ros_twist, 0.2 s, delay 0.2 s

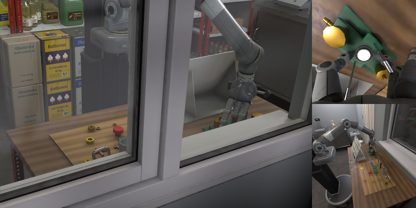R 736 178 879, 0 0 -100, 47 -88 0, 61, tips 0 -43 175, 30 124 157, 0 41 178, -30 122 159. Base. Camera 1800 -945 1641, -75 51 -43, 54 84 6

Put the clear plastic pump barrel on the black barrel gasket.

twist: {linear: {x: -0.001, y: -0.004, z: 0.074}, angular: {x: 0.00, y: 0.00, z: 0.00}}
gripper: {position: 0.061}
thumb: {thumb_x: 0.000, thumb_y: 0.000, thumb_z: 0.000}
index: {index_x: 0.000, index_y: 0.000, index_z: 0.000}
middle: {middle_x: 0.000, middle_y: 0.000, middle_z: 0.000}
ring: {ring_x: 0.000, ring_y: 0.000, ring_z: 0.000}
cmd_vel: {linear: {x: 0.000, y: 0.000}, angular: {z: 0.00}}
